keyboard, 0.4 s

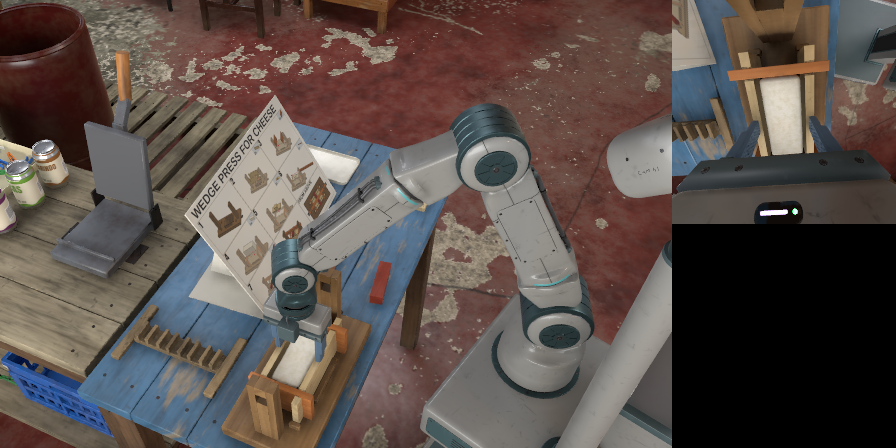R -68 980 656, 0 100 -1, 92 0 -40, 70. Base. Camera 1888, 0 71 70, 100 0 0

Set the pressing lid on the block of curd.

> r55 s1
